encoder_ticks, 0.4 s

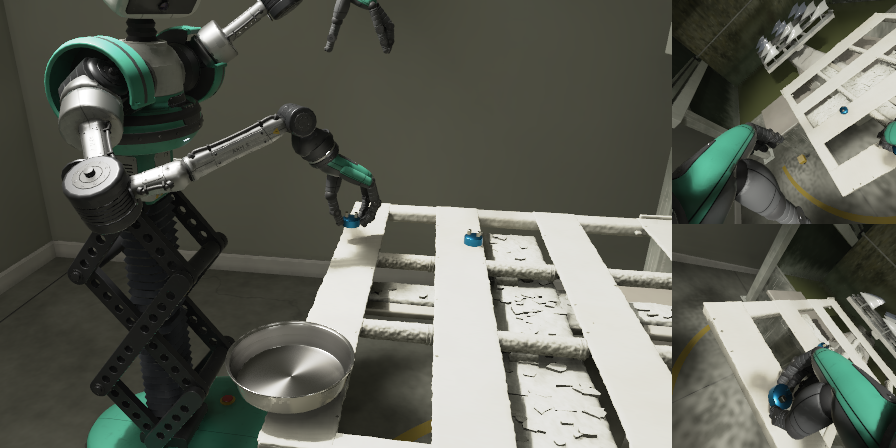R joints 42 55 -33 108 64 -72 6, 513 -230 43, 0 -1 -100, 87 49 0, 27, tips 15 27 124, 21 69 125, 4 69 125, -12 64 122, -28 66 110. L joints 128 16 -90 80 89 -89 65, 496 -28 335, 0 0 -100, -100 0 0, 96, tips 15 12 123, 21 -106 124, 4 -106 125, -13 -107 122, -28 -104 102. Torso joints 341. Camera 655 -1212 431, -16 91 -38, 99 17 0
2531,2676,1673,3273,2777,1226,2113,27,15,27,124,21,69,125,4,69,125,-12,64,122,-28,66,110,3506,2225,1021,2962,3061,1032,2784,96,15,12,123,21,-106,124,4,-106,125,-13,-107,122,-28,-104,102,341

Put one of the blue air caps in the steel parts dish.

2572,2763,1731,3249,2841,1175,2143,12,16,41,120,20,59,122,4,64,124,-12,64,122,-28,66,110,3506,2225,1021,2962,3061,1033,2785,96,15,12,123,21,-106,124,4,-106,125,-13,-107,122,-28,-104,102,342
